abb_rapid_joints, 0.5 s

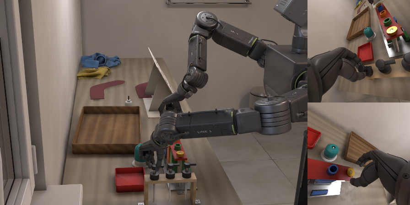R joints 118 27 -130 118 64 -72 122, 504 -128 171, 0 -1 -100, 89 -46 0, 44, tips 12 11 104, 20 68 105, 5 68 105, -8 34 54, -18 33 49. L joints 93 45 -106 71 126 -50 -52, 614 227 151, 0 0 -100, -46 89 0, 17, tips 13 -21 104, 20 -52 105, 5 -49 106, -8 -34 55, -18 -33 50. Torso joints 710. Base. Camera 776 1469 835, -12 -93 -35, -99 12 2
T_ROB_R: MoveAbsJ [117.8,27.1,-130.3,117.8,64.4,-72.1,122.3], vmax, fine, tool0;
T_ROB_R: g_MoveTo 44.4;
T_ROB_R: Set_thumb [11.9,10.8,104.0];
T_ROB_R: Set_index [19.7,67.7,105.4];
T_ROB_R: Set_middle [5.1,67.8,104.8];
T_ROB_R: Set_ring [-8.0,34.1,53.5];
T_ROB_R: Set_little [-17.6,32.8,48.5];
T_ROB_L: MoveAbsJ [92.6,45.4,-106.4,70.9,125.7,-49.9,-51.9], vmax, fine, tool0;
T_ROB_L: g_MoveTo 17.1;
T_ROB_L: Set_thumb [12.7,-20.5,104.3];
T_ROB_L: Set_index [19.7,-51.8,105.4];
T_ROB_L: Set_middle [4.9,-48.6,106.0];
T_ROB_L: Set_ring [-8.2,-33.8,55.4];
T_ROB_L: Set_little [-18.0,-32.9,49.8];
Set_torso [709.9];
Set_base [0.0,0.0,0.0];

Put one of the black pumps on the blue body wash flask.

T_ROB_R: MoveAbsJ [122.9,68.4,-126.4,129.1,71.4,-48.9,42.3], vmax, fine, tool0;
T_ROB_R: g_MoveTo 44.5;
T_ROB_R: Set_thumb [12.1,10.7,104.0];
T_ROB_R: Set_index [19.7,68.3,105.4];
T_ROB_R: Set_middle [5.1,67.4,104.9];
T_ROB_R: Set_ring [-8.0,33.3,55.5];
T_ROB_R: Set_little [-17.3,32.9,49.2];
T_ROB_L: MoveAbsJ [101.8,46.2,-105.7,72.3,126.0,-57.7,-46.7], vmax, fine, tool0;
T_ROB_L: g_MoveTo 0.3;
T_ROB_L: Set_thumb [13.7,-34.9,101.4];
T_ROB_L: Set_index [19.3,-42.9,102.9];
T_ROB_L: Set_middle [5.0,-44.6,102.6];
T_ROB_L: Set_ring [-8.2,-33.8,51.9];
T_ROB_L: Set_little [-16.9,-32.9,46.4];
